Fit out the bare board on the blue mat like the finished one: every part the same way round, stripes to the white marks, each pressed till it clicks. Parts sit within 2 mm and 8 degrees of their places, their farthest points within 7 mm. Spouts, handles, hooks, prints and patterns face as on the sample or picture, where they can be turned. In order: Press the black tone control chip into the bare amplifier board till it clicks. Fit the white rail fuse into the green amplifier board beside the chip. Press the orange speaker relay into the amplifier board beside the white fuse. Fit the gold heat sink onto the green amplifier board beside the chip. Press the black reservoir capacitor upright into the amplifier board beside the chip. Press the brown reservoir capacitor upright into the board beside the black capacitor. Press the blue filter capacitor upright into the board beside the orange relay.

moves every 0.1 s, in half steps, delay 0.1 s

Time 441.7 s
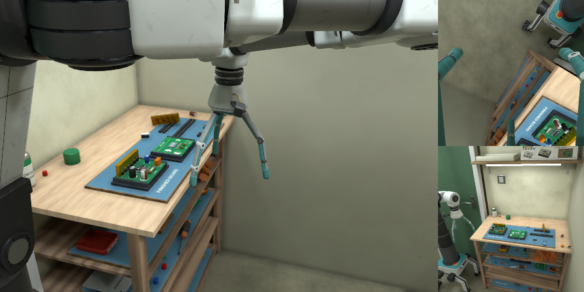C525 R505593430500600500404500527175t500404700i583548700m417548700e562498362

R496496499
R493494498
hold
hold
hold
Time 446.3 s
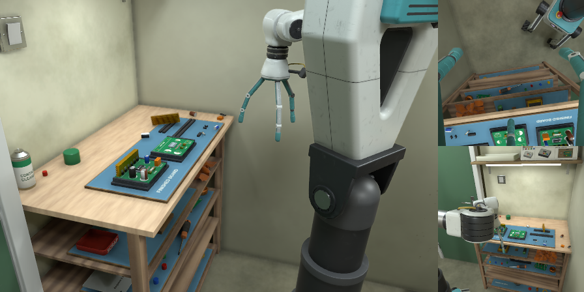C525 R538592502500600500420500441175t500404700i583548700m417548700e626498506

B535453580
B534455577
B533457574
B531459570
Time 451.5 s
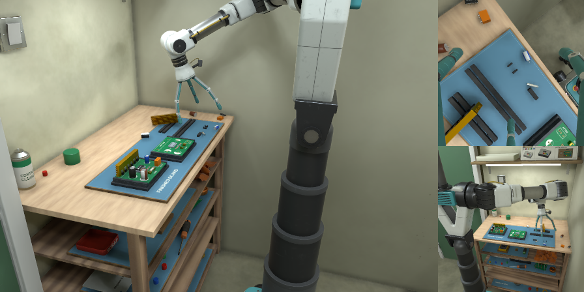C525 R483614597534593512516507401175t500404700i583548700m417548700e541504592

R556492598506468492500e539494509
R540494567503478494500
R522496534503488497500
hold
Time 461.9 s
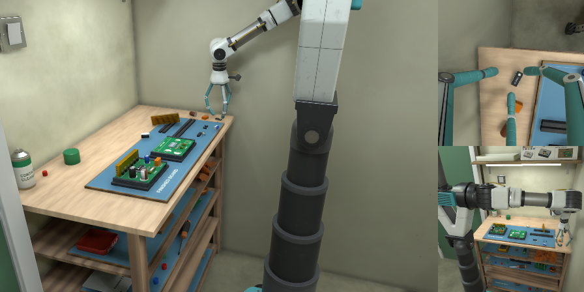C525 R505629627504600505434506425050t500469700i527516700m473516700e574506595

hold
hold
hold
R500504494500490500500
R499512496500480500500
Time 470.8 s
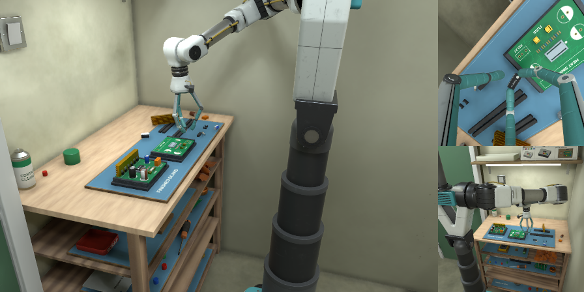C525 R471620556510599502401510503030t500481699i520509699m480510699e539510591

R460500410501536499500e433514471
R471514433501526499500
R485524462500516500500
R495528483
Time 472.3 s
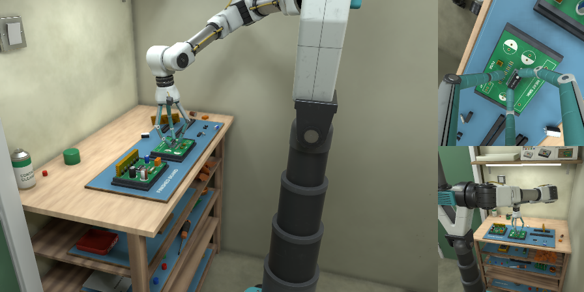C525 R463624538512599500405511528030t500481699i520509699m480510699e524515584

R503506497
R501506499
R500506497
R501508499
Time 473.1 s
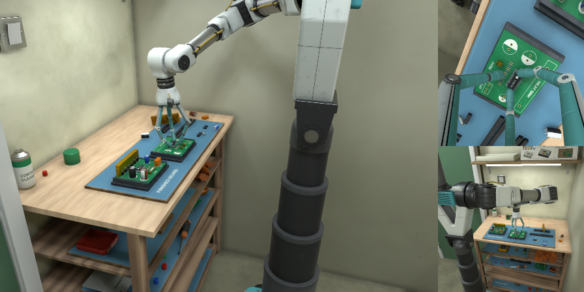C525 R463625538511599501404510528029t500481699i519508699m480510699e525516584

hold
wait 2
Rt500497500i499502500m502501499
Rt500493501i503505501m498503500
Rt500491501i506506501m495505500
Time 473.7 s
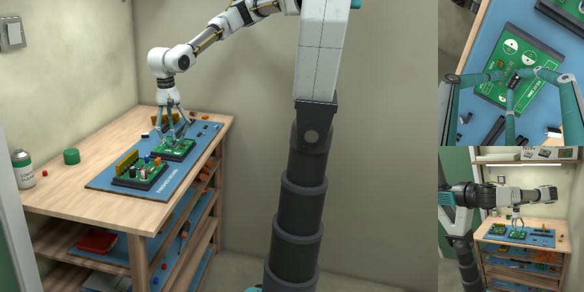C525 R463625538511599501405510528031t500479699i520509699m479510699e525515584

Rt500493501i506507501
R500498497i507507501
Ri507506501
Ri502501500
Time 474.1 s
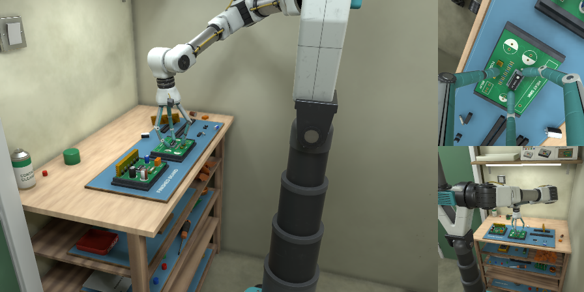C525 R463625538511599501405510528047t500471700i527516700m475515699e525516584

Ri499499500
R503490497i498498500
R500482497
R500476497
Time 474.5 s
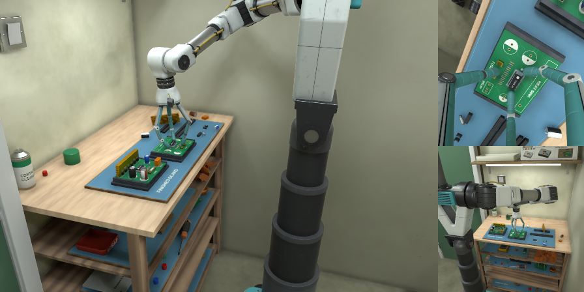C525 R463625538511599501405510528046t500471700i526515700m475515699e525515584

R500476497
R503484497
hold
hold
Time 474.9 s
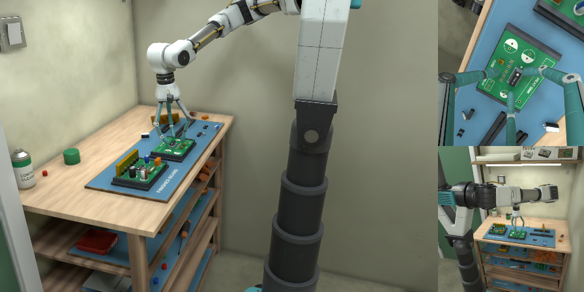C525 R463622538511599501405510528046t500471700i525515700m475515699e525514584

hold
R500498497500514503500t500504500i496498500m503498500
R500498500501528507500t500505500m504498500
R500498500503538509500t500506500i495497500m504498500
R499498501503542509500t500505500i496497500m504498500
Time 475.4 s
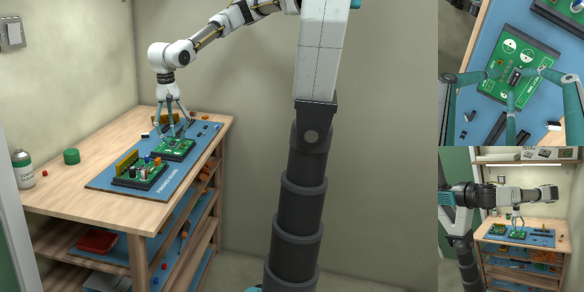C525 R463622538510600500406509534040t500474700i523513700m477513699e526514585

R499498501503542509500t500505500i496497500m504497500
R499498501501542510500t500505500i496497500m504497500
R500498500501542510500t500505500i495498500m504498500
R500500500501540510500t500505500i495498500m504498500e517502506
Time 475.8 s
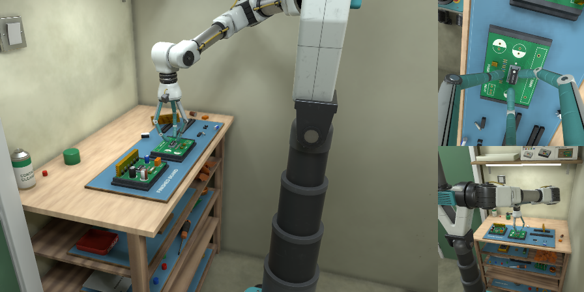C525 R462622538504600500419503559026t500482700i517509700m482510699e530516587

R499500499501528507500t500505500i495498500m504498500
R499502499t500505500i496497500m504498500
Rt500505500i496497500m504498500
R501500499500502500500t500505500i496497500m504498500
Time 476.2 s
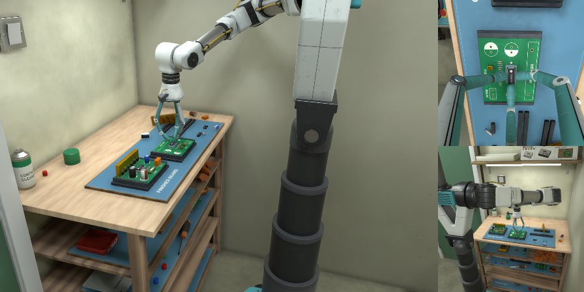C525 R461622539500600500429500571015t500487700i512507700m487508699e531516587

Rt500505500i495498500m504498500
Rt500505500i495498500m504497500
Rt500505500i495498500m504497500
Rt500504500i496497500m504497500
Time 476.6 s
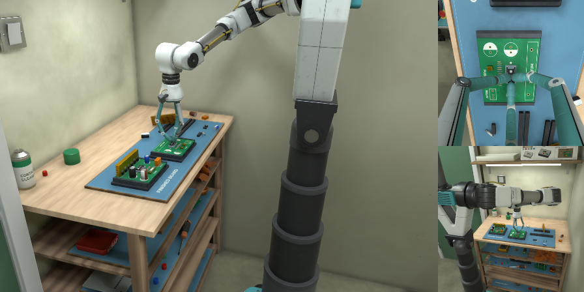C525 R461622539500600500430500571003t500494700i506504700m491505699e532516587

R501498496m504498500
R501502496i498498499m501499500
R501504496t500507497i493495496m506496497
R501506496i492495496m507496497
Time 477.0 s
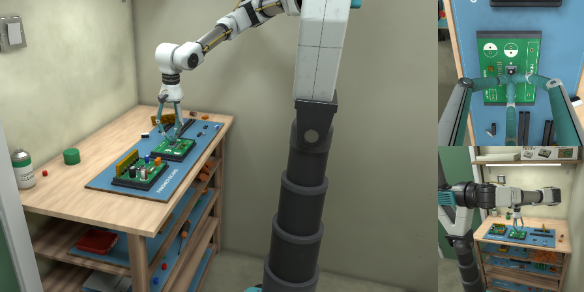C525 R461623539500600500430500571000t500495700i505504701m493504700e531516587

R501506496
R501506496t500506498
R501506496
R501510496
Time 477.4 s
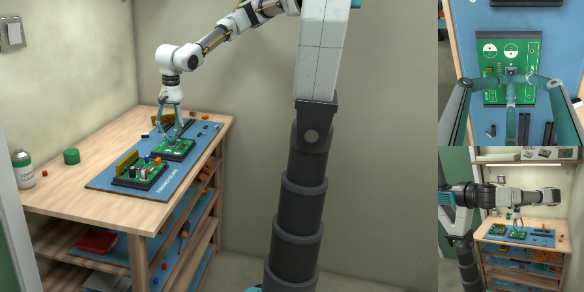C525 R461624538500600500430500571000t500496700i504504700m494503699e531517587

R501514496t500508497i491493496m508495497
R501518496t500513495i484490493m515492494
R503520497t500516493i481488491m518490492
R503522500t500515494
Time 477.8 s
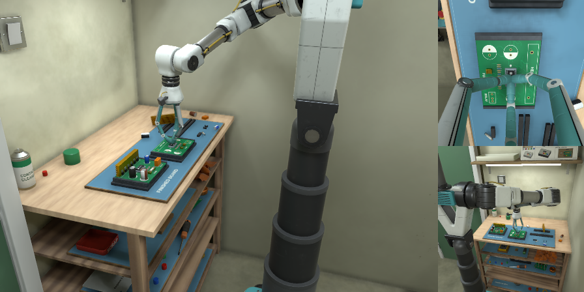C525 R461624538500600500430500571000t500497699i504504699m494503699e531517586

R503526500
R503530500
R500500500500500500500
R501498499
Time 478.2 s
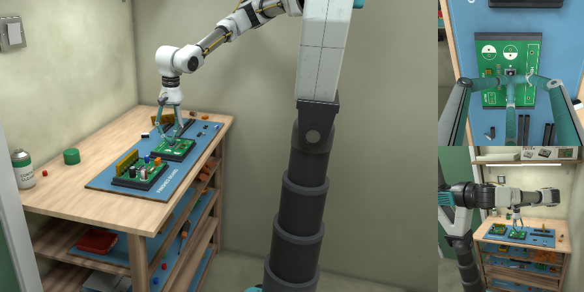C525 R461625538499600500430499571000t500497699i503504699m495503699e531518586

hold
hold
hold
hold
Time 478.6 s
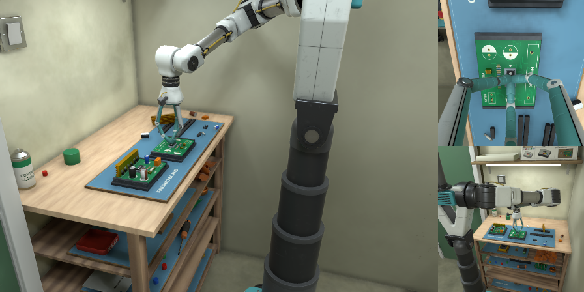C525 R461624538499600500430500571000t500497699i503504699m495503699e531518586

R504484499501500499500
R504472499
R503472497
hold
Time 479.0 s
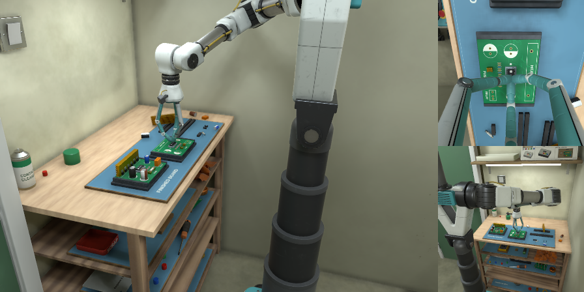C525 R461622538500600500430500571000t500497699i503504699m495503699e531517587

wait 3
Rt500510497i487490494m513493495
Rt500486504i509503504m491505504
Rt500448508i542523508m461523508
Rt500428504i572541502m441535506
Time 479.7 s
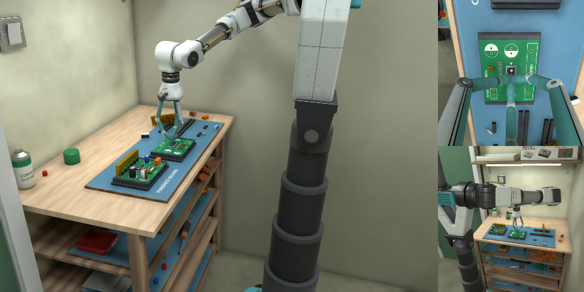C525 R461621538500600500430500571000t500495700i504504700m494503700e532516587

Rt500428495i556532499m445532499
Rt500458493i540523492m457524492
Rt500480495
Rm488507496
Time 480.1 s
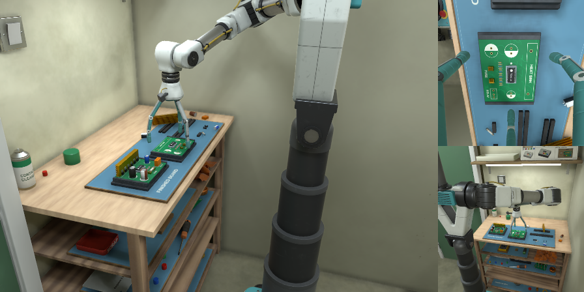C525 R461621538500600500430500571159t500409701i573543703m429541703e532516587

hold
R504490504500496500500t500505500i496497500m504498500
R511478514500488500500t500511500i491494499m510495500
R518474524500478500500t500512500i491495499m510494500
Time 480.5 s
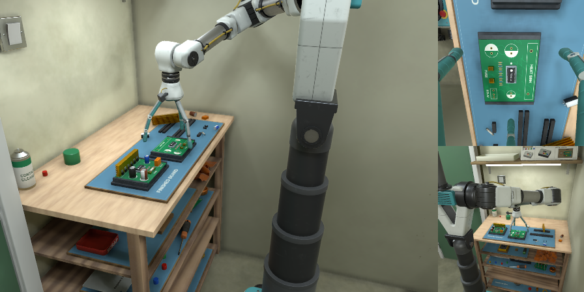C525 R461621538500600500429500571175t500405700i582548700m418547700e532516587

R525480532501472499500t500511499i492495499m509495499
R528492534501468499500t500511500i490495500m509494500
R529498536500466497500t500512500i489494500m510494500
R529500539500466497500t500513500i489494500m510494500
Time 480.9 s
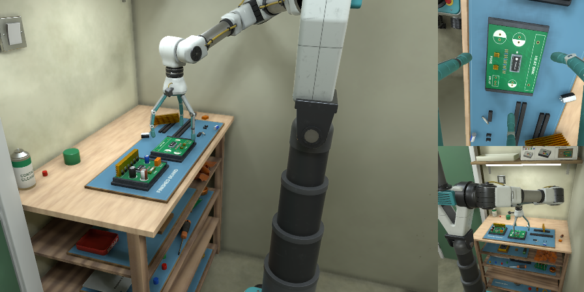C525 R465618544500600501420500559146t500422699i569540699m432540700e537513589

R529500539500466497500t500512500i490494500m510494500
R529500539501466499500t500512500i489494500m510494500
R528500537500466500500t500512500i489494500m510494500
R528498537500466500500t500512500i489494500m510494500
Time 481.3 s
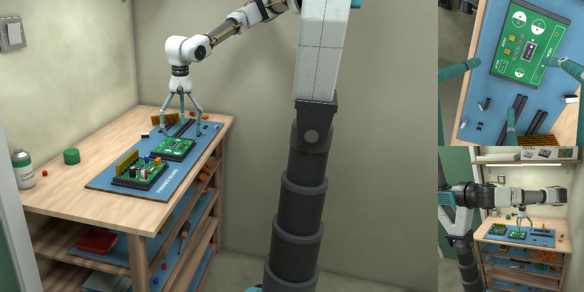C525 R469618551502600501409501542114t500438699i555532699m444532700e543512591

R528496537500466500500t500512500i490494500m510494500
R529496536500466497500t500512499i490494500m510494500
R529496536500466497500t500512489i490494494m510494497
R529498539500466497500t500512478i490494484m511494486
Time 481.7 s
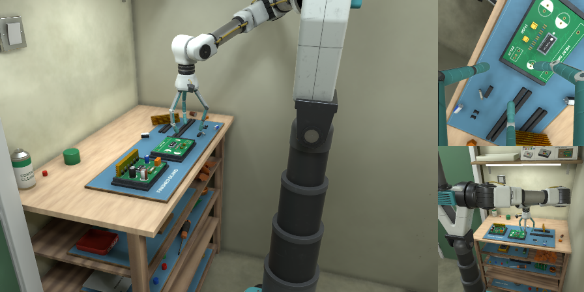C525 R474618558502600501403501522083t500454699i542524699m457524700e549510593

R529500539501466499500t500512471i490494474m510494477
R529504539501468499500t500511480i490494475m510495473
R528508537500468497500t500511491i491495485m509495482
R528516537499466499500t500510498i492495494m509495491
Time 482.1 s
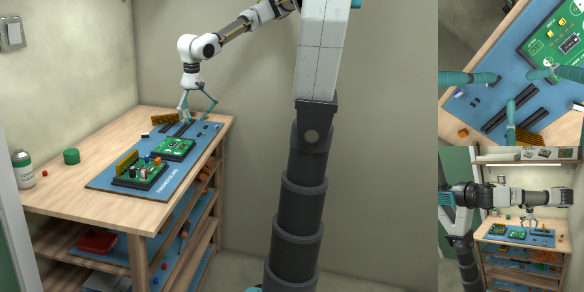C525 R479619565503600501400503502048t500471669i526515673m473516676e555509594

R529526539499466499500t500506500m508496498
R531534537500466500500t500505500i495497500m505497500
R531542537501466499500t500503500i496497500m504497500
R528552534501468499500t500503498i497498498m502498498
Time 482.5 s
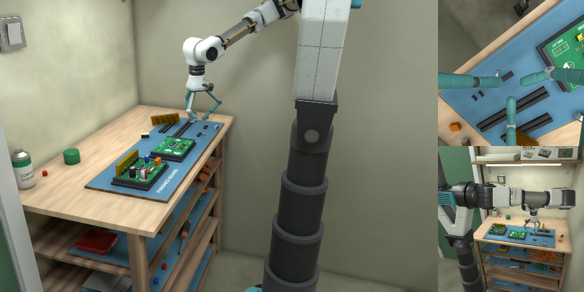C525 R484623572503600501402504482028t500481668i518511668m483510668e560509595

R524564533500472497500t500501500i498499500m502499500
R519558523499478499500
R511536511
R506512503
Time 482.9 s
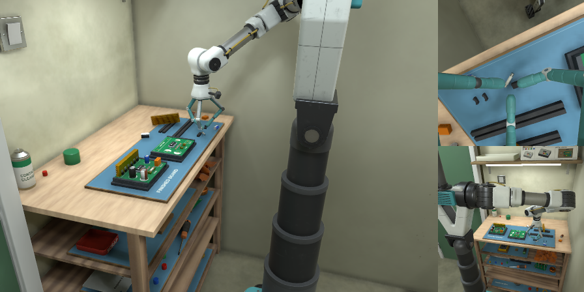C525 R488633578505600501406505465022t500483667i515509667m485509667e560511594

hold
hold
R501498499
R500502500
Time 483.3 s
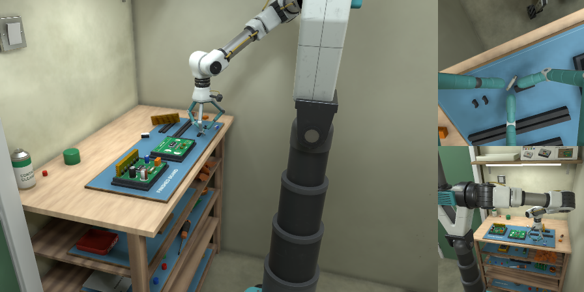C525 R488635578504600501407504463021t500483668i515509668m485509668e560512594

R499506499
R499510499
R499510499
R499512499
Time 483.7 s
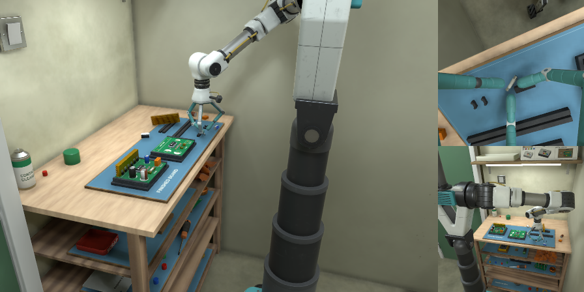C525 R488637579504600501407505463021t500483668i515509668m485509668e559513594

R500512497
R500510497
R500508497
R500508497
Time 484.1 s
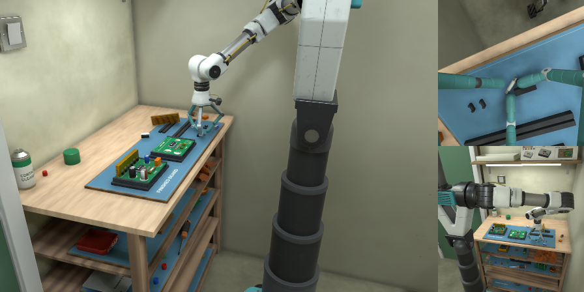C525 R488639579504600501407504463021t500483668i515509668m485509668e559514594

R503506497
R503506497
R503504497
R501498499
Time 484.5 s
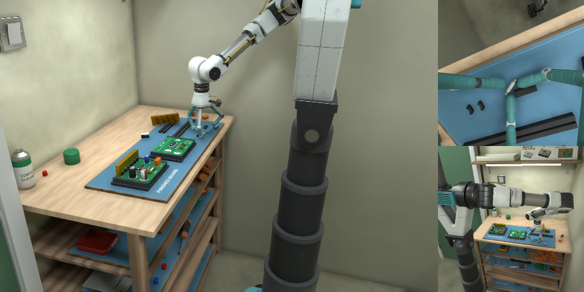C525 R487640579504600501407504463021t500483668i515509668m485509667e558514594

Rt500499500
hold
hold
R503496497
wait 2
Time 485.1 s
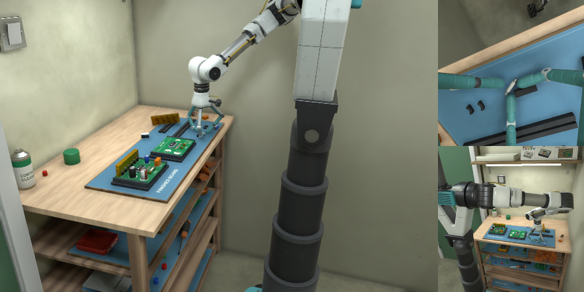C525 R487640579504600501407504463022t500482668i515509668m485509668e558514594

R504498499
R507496499
R511496500
R513496502
R514498503
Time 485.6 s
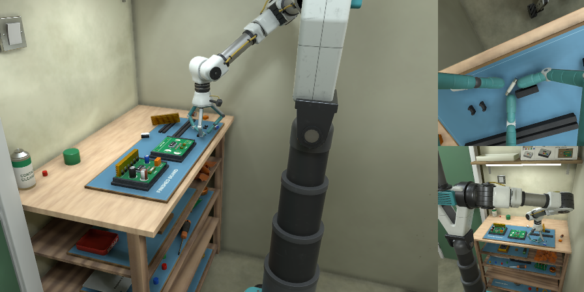C525 R489640579504600501407504463022t500482668i515509668m485509668e559514594

R514498503
hold
hold
hold
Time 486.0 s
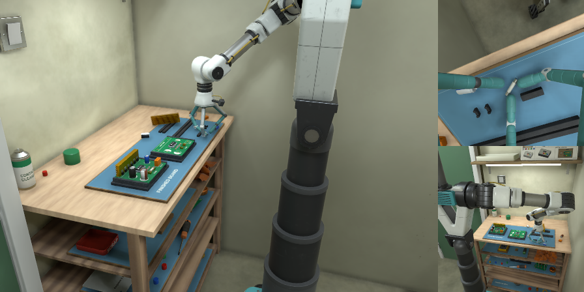C525 R491640580504600501407504463022t500482668i515509668m485509668e561513594

hold
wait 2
R500498494
R499500493
hold
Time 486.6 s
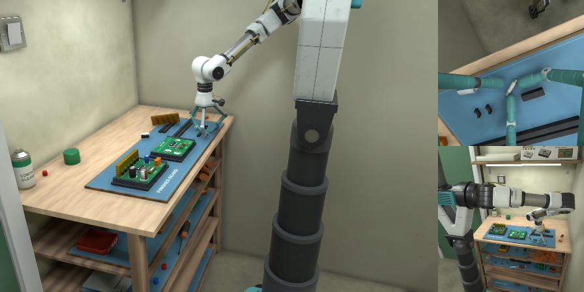C525 R491640580504600501407504463022t500482668i515509668m485509668e561513594

R499502496
R500504497t500501500
R501498499
R500496497
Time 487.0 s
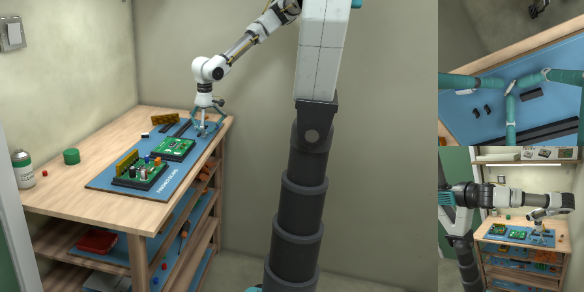C525 R490640580504600501407504463021t500482667i514508667m485508667e560514594

hold
Rm500501500
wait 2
Rt500501500i499499500m501499500
Rt500505500i496498500m504497500
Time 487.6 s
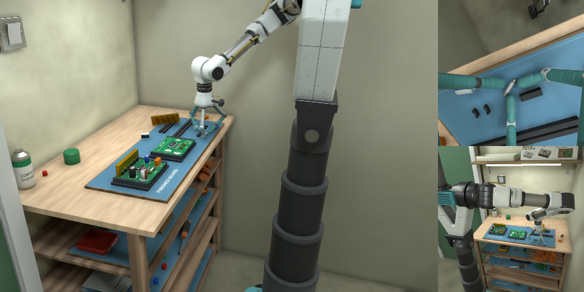C525 R490640579504600501407504463021t500484667i515508668m486509667e560514594

hold
Rt500505500i496498500m504497500
Rt500505500i496497500m504498500
Rt500505500i496497500m504498500
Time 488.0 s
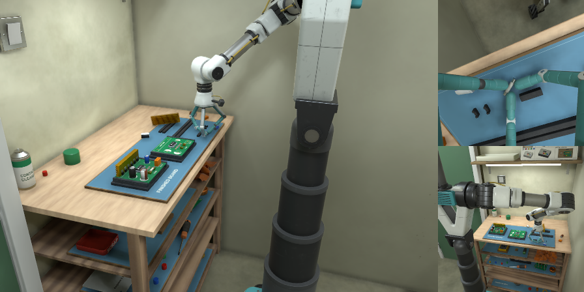C525 R490640579504600501407504463010t500489667i510506668m490506667e560514594

Rt500501500i496497500m504498500
R503500497t500499500i495497500m504497500
Ri495497499m504496499
R503500497t500501499i499499499m501498499
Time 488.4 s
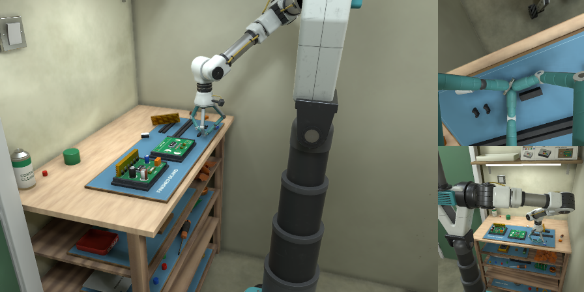C525 R490640579504600501407504463004t500489668i506504668m494504668e560514594

Rt500504498i497498497m502498497
Rt500506497i496497496m504497496
hold
hold
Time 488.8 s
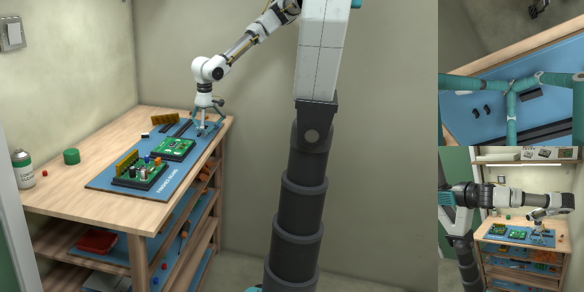C525 R490640579504600501407504463003t500491667i505504667m494504667e560514594

R500500497
hold
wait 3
R501498499
hold
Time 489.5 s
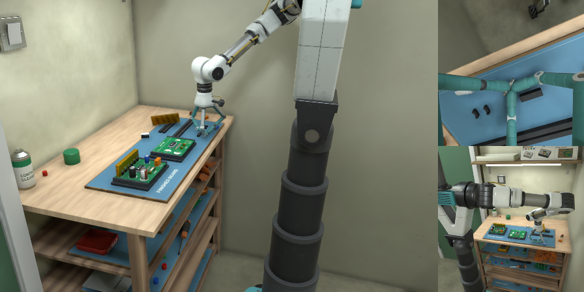C525 R490640579504600501407504463003t500491666i505504667m494504667e560514594

hold
R501492499
R500484497
R500476497
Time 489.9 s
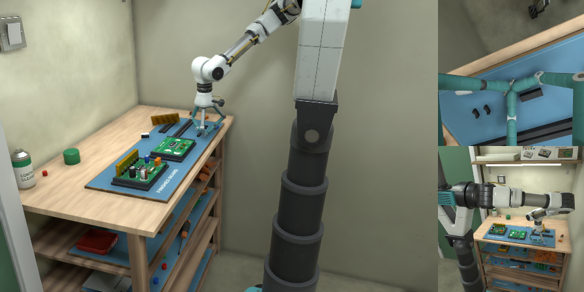C525 R490640579504600501407504463003t500491666i505504667m494504667e561514594

R501474496
R501480496
hold
hold
